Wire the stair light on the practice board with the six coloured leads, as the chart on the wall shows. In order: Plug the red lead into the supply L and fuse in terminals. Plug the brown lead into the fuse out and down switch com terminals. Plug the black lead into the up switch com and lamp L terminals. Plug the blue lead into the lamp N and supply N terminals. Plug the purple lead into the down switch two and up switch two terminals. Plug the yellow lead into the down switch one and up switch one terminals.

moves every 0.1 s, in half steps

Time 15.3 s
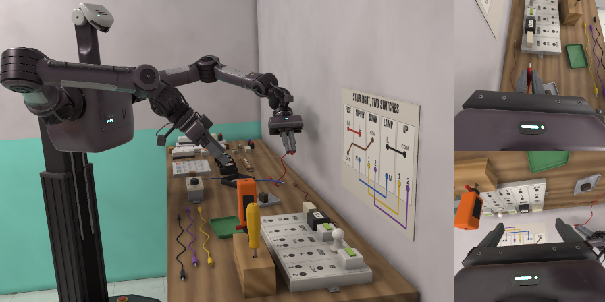C513 R496578551567574506490500600110e378511524 L549591619508572431401500489010e479525713

L485428615
L485426615
L484428614501496504500
L483426609499488513500e460472555
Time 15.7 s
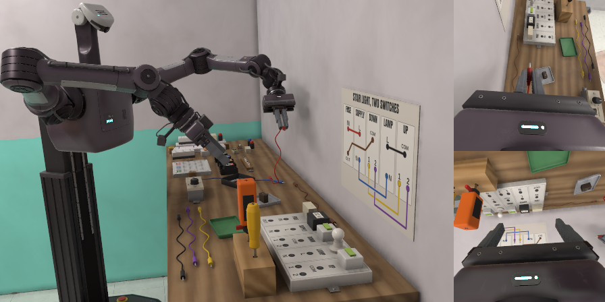C513 R496578551567574506490500600110e378511524 L546575644508572431401499487010e471518731

L484424599496474527500e465476542
L485420589495460539500e470482531
L484416573494448549500e478480517
L483410557492442558500
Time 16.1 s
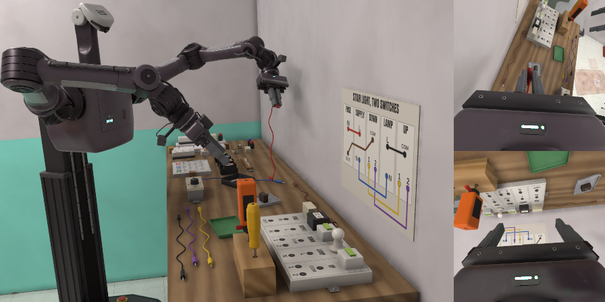C513 R496578551567574506490500600110e378511524 L543558663508571430412473461010e463514741

L483404535492442558500
L484402513492442558500
L486412471492442558500
L487426429491442559500
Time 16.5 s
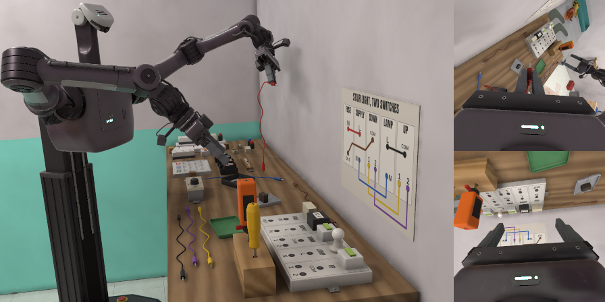C513 R496577551567574506490501600110e378511524 L540538666508570430456439434010e462508738

L489442392491442559500
L492452371492442558500
L492456364491442556500
R498498501 L490458365490442557500
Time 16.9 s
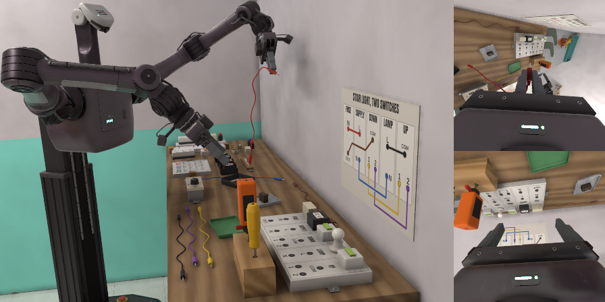C513 R496578551567574506490500600110e378511524 L538527640508570429516429432010e469505723

R500494507 L491464370490442557500
R507488514501496497500 L491470374490442557500e514482397
R520476530501492494500 L493478385490442557500e506484400
R531464547502490492500 L494482396490442557500e504492397
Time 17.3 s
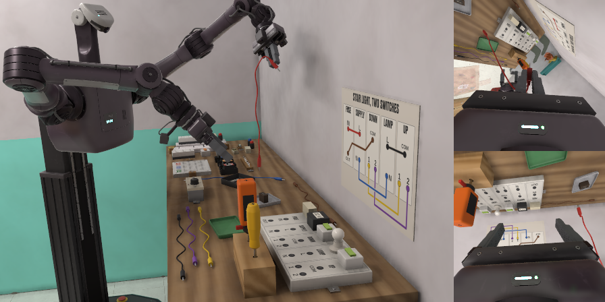C513 R498575554568573509487500599110e380510525 L537520611509569428570444456010e472502702

R541456559502488492500 L495490412489444560500e498498406
R547450565502486489500 L494494430488444558500e494500418
R547450567502486489500 L495498448490446554500e493502438
R546450566502488489500 L494498461491452552500e491502446
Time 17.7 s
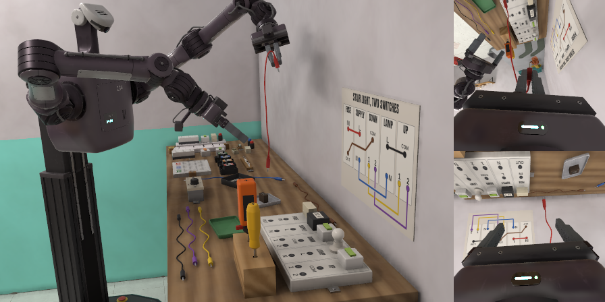C513 R508565567572567517478500597110e388506529 L537519594510568427598481495010e471501686

R542452563502488489500 L493496476493466536500e492502459
R536458555502488489500 L497498488496480519500e496502476
R525470538 L496500498498492508500e498502487
R513484520501496497500 L496500501499498503500
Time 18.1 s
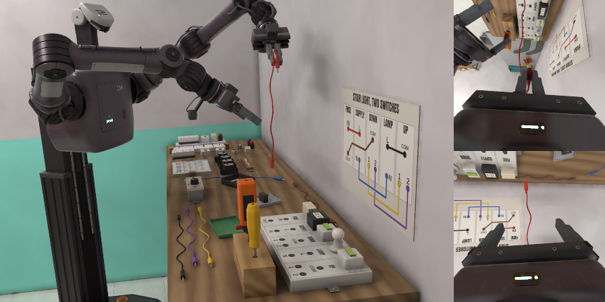C513 R516557578575562523470500596110e395504534 L536519590510567427599499513010e470501681

R503494508501498497500
hold
hold
hold
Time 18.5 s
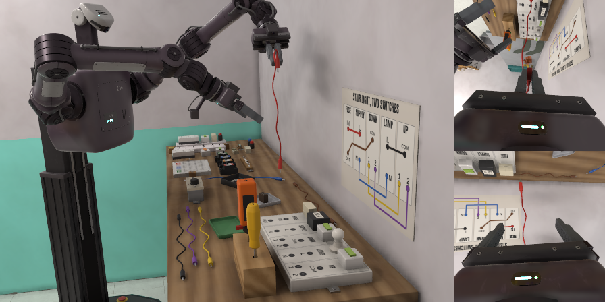C513 R517556579575561524470500595110e395504534 L536519590510567427599500513010e470501680

hold
hold
R498498504 L493502504
R498498504 L493504504
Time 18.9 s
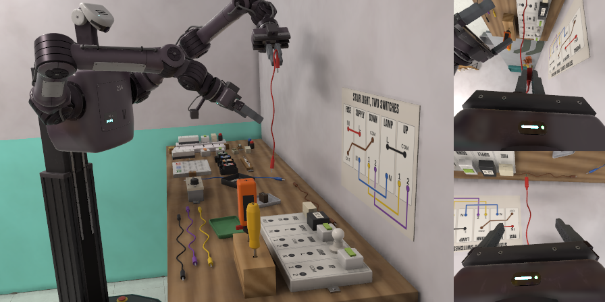C513 R517556579575561524470500595110e395504534 L536519590510567427599500513010e470501681

hold
hold
hold
hold
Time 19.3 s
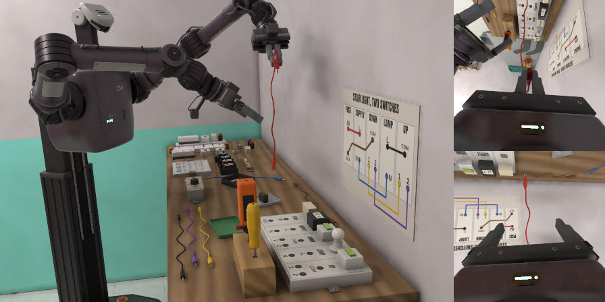C513 R517556580575561524470500595110e395504534 L536519590510567427599500513010e470501681

hold
hold
hold
hold
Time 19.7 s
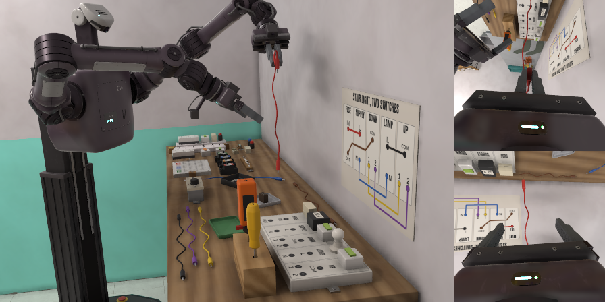C513 R517556580575561524470500595110e395504534 L536519590510567427599500513010e470501681

hold
hold
hold
hold
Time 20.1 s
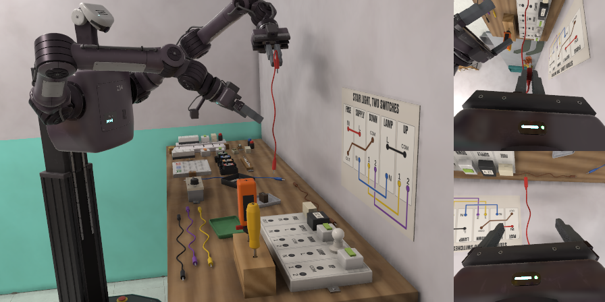C513 R517556580575561524470500595110e395504534 L536519590510567427599500513010e470501681

hold
hold
R498496497
R496494486497502499500
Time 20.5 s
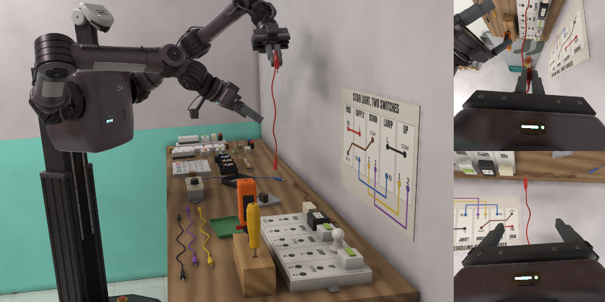C513 R517556579575561524470500595110e395504534 L536519590510567427599500513010e470501681

R490490471494506499500
R485484455494508499500
R481478438492510498500e473488496
R475476426490512499500e466484496
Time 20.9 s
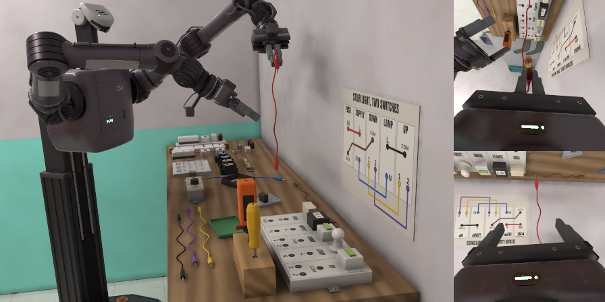C513 R515553569577562517475505597110e390502532 L536519590510567427599500513010e470501681

R468470416489514498500e458486494
R461468404489516498500e451490491
R452468398490518499500e446492490
R442468394492520498500e441494491
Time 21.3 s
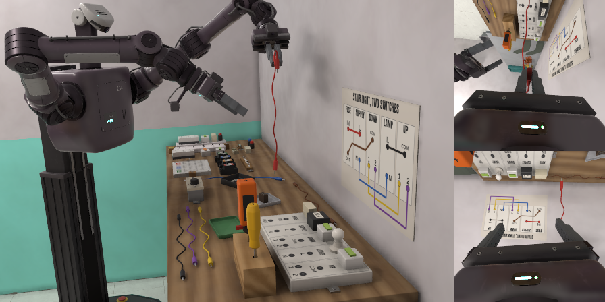C513 R508548551579561504485512598110e377500530 L536519590510567427599500513010e470501681

R435468394492520498500e435500492
R428472399494520499500e432506492
R422478403497520499500e432514492
R418486412500520500500e434522491
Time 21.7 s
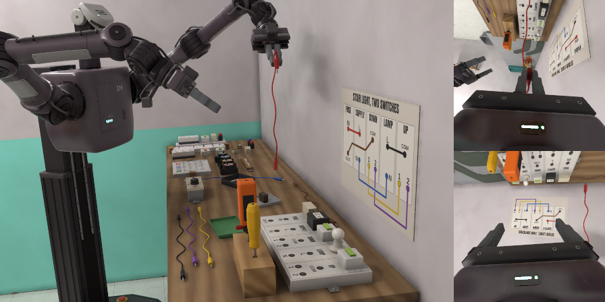C513 R491541525579560488502517599110e361502528 L536519590510567427599500513010e470501681

R417496425503518501500e437530491
R422504439503514501500e440536492
R426514453506510501500e447544492
R434520469509508499500e454550492
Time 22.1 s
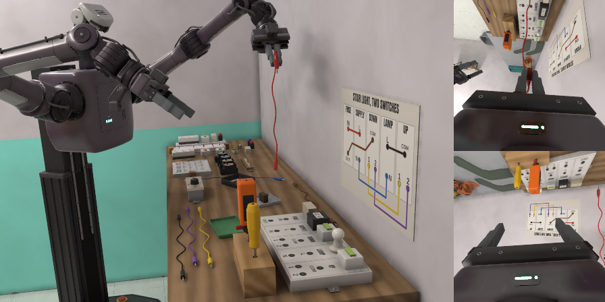C513 R474542511577561482512513598110e346511526 L536519590510567427599500513010e470501681

R446526488510504501500e463554491
R457532504510500501500e476554492
R470534520512496500500e483556492
R480532535512490500500e492558491
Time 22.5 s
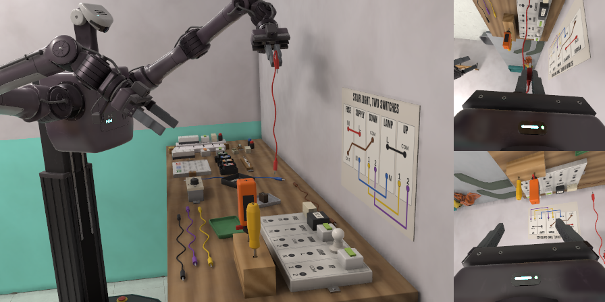C513 R465549511578562487512505599110e339526524 L536519590510567427599500513010e470501681

R489530545510486501500e503554491
R497526557507484500500e509548489
R501522564507482500500e516546492
R505518569504480499500e524548489
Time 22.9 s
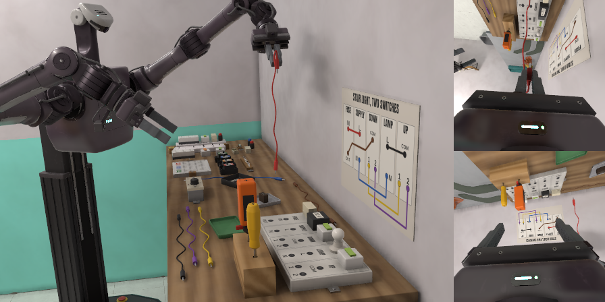C513 R465555522579562501500498600110e341538521 L536519590510567427599500513010e470501681

R507514572503480501500e529546490
R509508571502480499500e531536492
R509504568499478498500e538534492
R507504565497480499500e541532492
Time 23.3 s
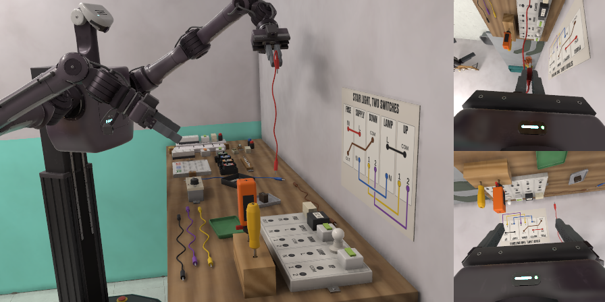C513 R468558537578562514484497599110e347545520 L536519590510567427599500513010e470502681

R507498558499482498500e537526495
R506498549499484498500e536520496
R504498543497488499500e531514496
R501498535497490499500e527508497
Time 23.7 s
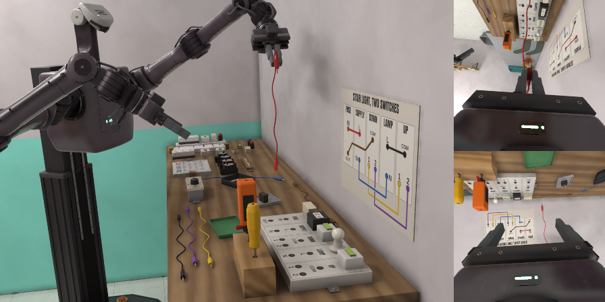C513 R470558547576561522473499596110e353549519 L536519590510567427599500513010e470501681

R501496523
R499498513500496500500
hold
hold
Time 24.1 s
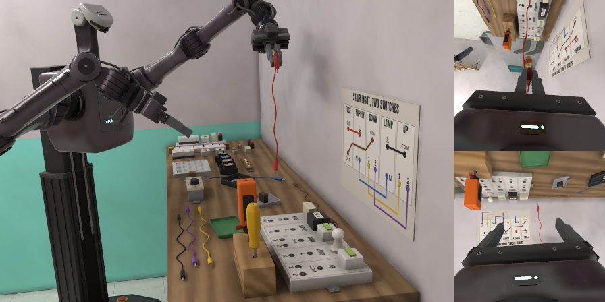C513 R470557550575562524470500595110e355550519 L536519590510567427599500513010e470502681

R499498503
R506498508
R517498515
R543498529e571516499
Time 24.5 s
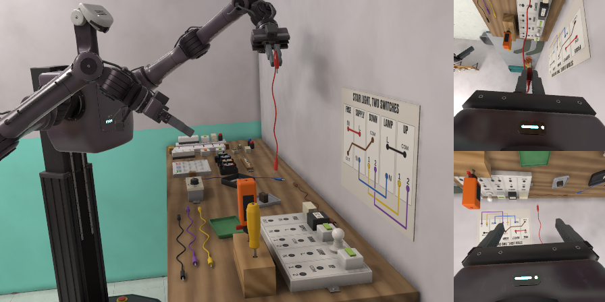C513 R472557552575561524470499595110e358551518 L536519590510567427599500513010e470502681

R570496548e599508502
R589496559e613502507
R597496563e619492517
R598494565e612488524
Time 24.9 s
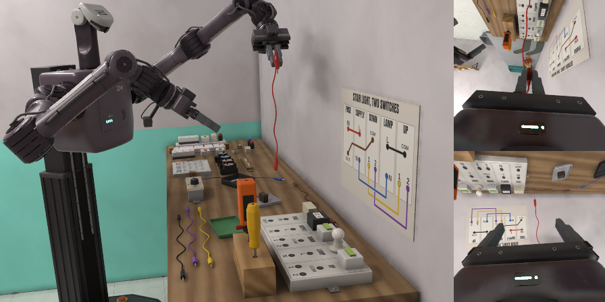C513 R488557561575562525469499595110e381552520 L536520590510567427599500513010e470502681

R598494565e609486534
R600496564499502498500
R606498562
R610500557499500498500
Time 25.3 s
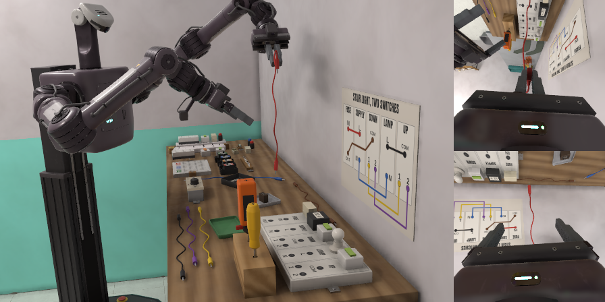C513 R513557576575562524470500595110e405548529 L536519590510567427599500513010e470501681

R611504549499500498460
R606506540499500498460
R595508531502502499460
R568504520502502499460
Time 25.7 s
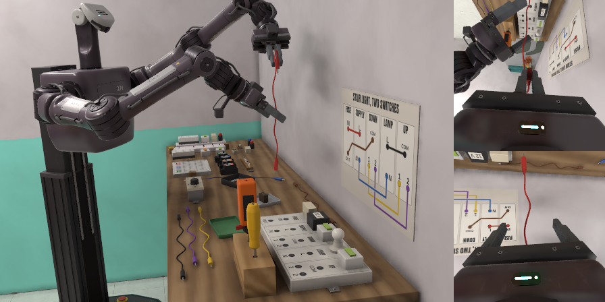C513 R537558586575562524469501595092e422544543 L537519590510567427599500513010e470501681

R542502506501500497460
R521500488501500497460
R510500475502500499461
R505508468
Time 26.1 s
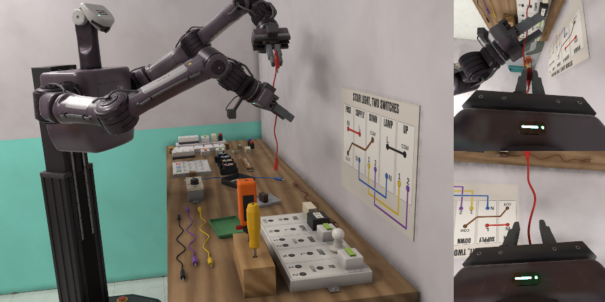C513 R544559584575562524469501595034e425542547 L536519590510567427599500513010e470501681

R502522470502500503500
R491536475506500513500
R478546481509500521500
R471550488508500523500
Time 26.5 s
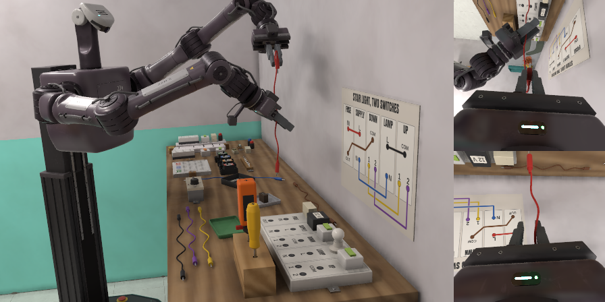C513 R543566578569567526469494595024e425543547 L537519590510567427599500513010e470501681

R471550495507498522500
R477550498505498516500
R488550500503500508500
R494546499
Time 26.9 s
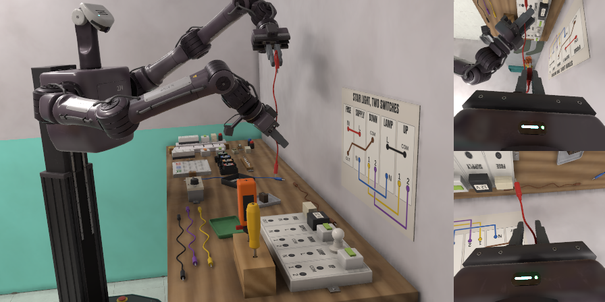C513 R538578577561574530470487594024e425546548 L536519590510567427599500513010e470501681

R496536501
R496524501
R497512502
hold
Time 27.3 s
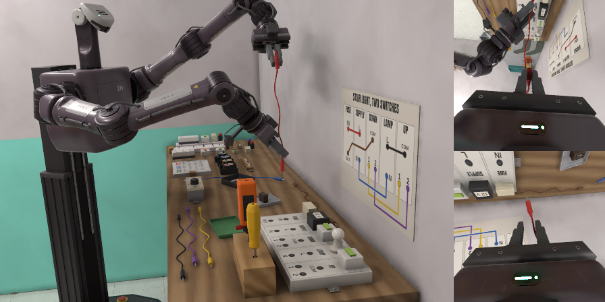C513 R538584577561574530470487594024e424549547 L536519590510567427599500513010e470501681

hold
hold
hold
hold
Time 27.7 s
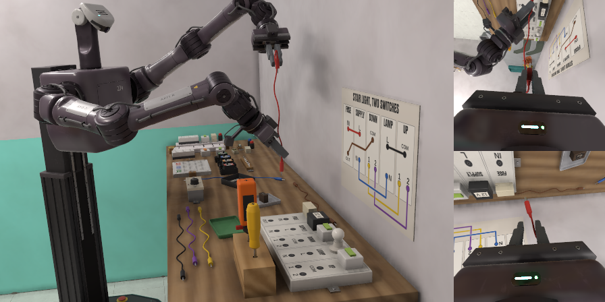C513 R538584577561574530470487594024e424550547 L536519590510567427599500513010e470501681

R496498501
hold
R496498501
hold
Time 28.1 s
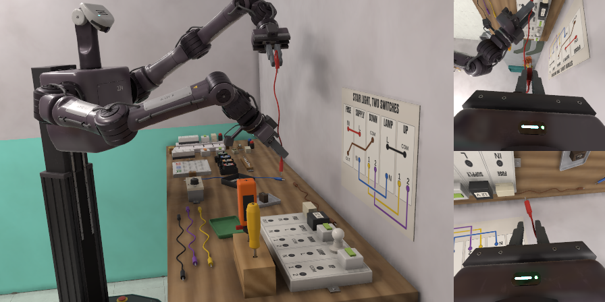C513 R538584577561574530470487594024e424550547 L536519590510567427599500513010e470501681

hold
hold
hold
hold
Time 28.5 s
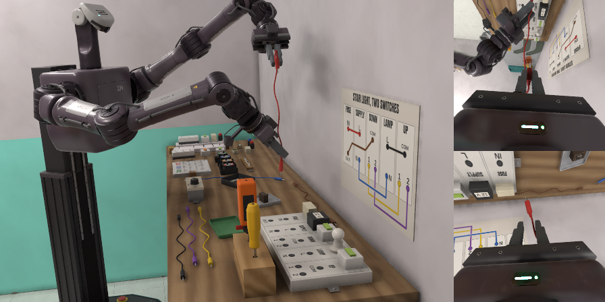C513 R538584577561574530470487594024e424550547 L536519590510567427599500513010e470501681

hold
hold
hold
hold
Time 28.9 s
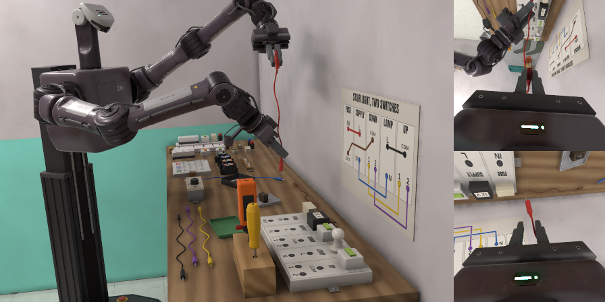C513 R538584577561574530470487594024e424550547 L536519590510567427599500513010e470501681

hold
hold
hold
hold
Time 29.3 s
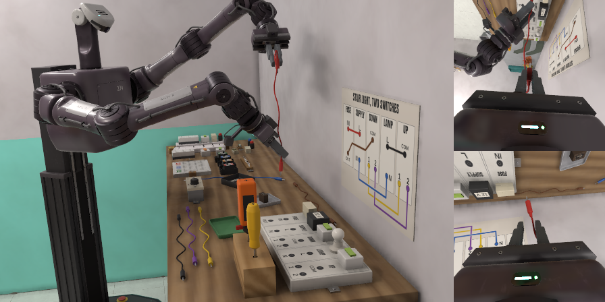C513 R538584577561574530470487594024e424550547 L536519590510567427599500513010e470501681

hold
R498502504
R497508507501500502500
R498520511
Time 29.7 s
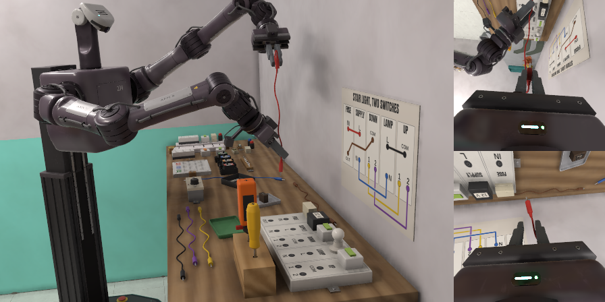C513 R538585578561574530470486594024e424550547 L536519590510567427599500513010e470501681

R498532516499500503500e508504512
R500540514
R499536510
R496526505
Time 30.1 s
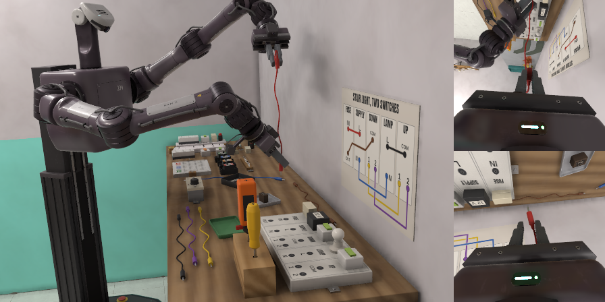C513 R539593580559575530470486594024e425553548 L537519590510567427599500513010e470501681

R497512502500500500500
hold
hold
R497498499500500500476
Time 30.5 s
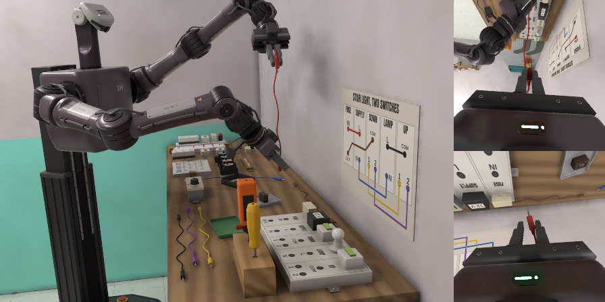C513 R539595581559575530470486594024e424553548 L536519590510567427599500513010e470501681

hold
hold
hold
hold
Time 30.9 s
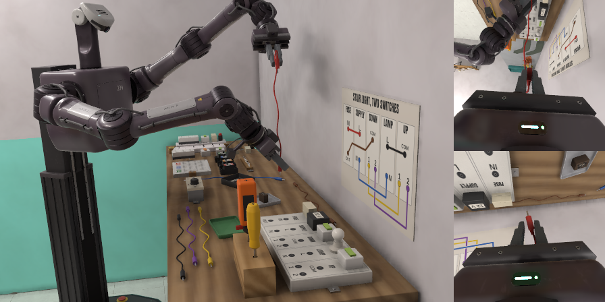C513 R539595580559575530470486594020e424553548 L536519590510567427599500513010e470501681

hold
hold
hold
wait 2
R497498502 B501496503
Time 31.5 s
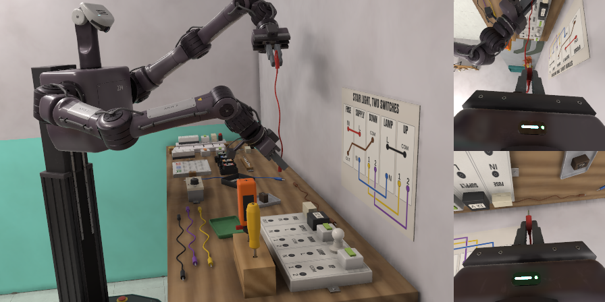C513 R539595580559575530470486594011e424553548 L536519590510567427599500513010e470501681

B501490509
B502482515
B503475520
B505468525
